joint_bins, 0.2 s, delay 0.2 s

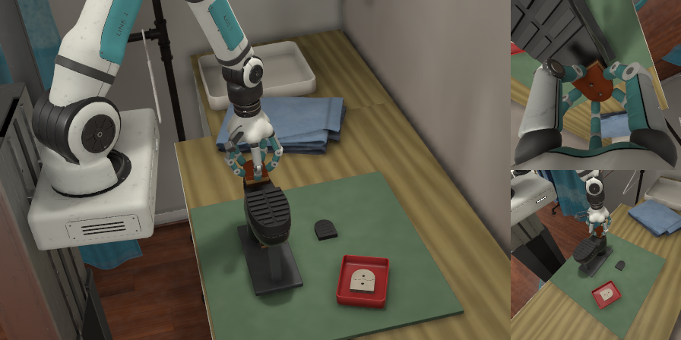R joints -44 33 125 0 22 -53, 354 288 1042, 0 0 -100, -13 99 0, 57, tips 0 -36 146, 30 -10 146, 22 29 146, -22 30 146, -31 -10 146. Torso joints 913. Base. Camera 346 -1036 1988, 1 81 -59, 99 -8 -9

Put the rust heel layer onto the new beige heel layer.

128 127 128 128 129 128 95 128 117 132 143 125 134 138 141 134 119 140 133 113 125 134 128 128 128 128
